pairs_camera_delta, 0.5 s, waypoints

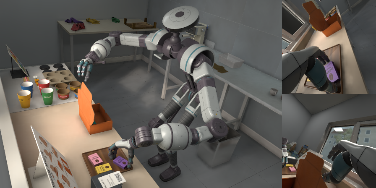R -380 -116 1695, -10 91 -40, -15 -42 -90, 60, tips 21 18 153, 30 98 154, 6 99 155. L -110 366 1399, -20 91 36, 81 36 -46, 90, tips 21 -3 153, 30 -113 155, 6 -113 155. Base. Camera 1784, 11 -87 -48

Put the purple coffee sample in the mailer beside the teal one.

R: position x=+0 y=+0 z=+0 thumb thumb_x=+0 thumb_y=+0 thumb_z=+0 index index_x=+0 index_y=+0 index_z=+0 middle middle_x=+0 middle_y=-1 middle_z=+0 | L: position x=+0 y=+2 z=+1 rotation rx=+0.1 ry=+0.0 rz=+0.1 grip=-9 thumb thumb_x=+0 thumb_y=-5 thumb_z=+0 index index_x=+0 index_y=+4 index_z=+0 middle middle_x=+0 middle_y=+5 middle_z=+0 | base forward=+0 left=+0 turn_left=+0.0
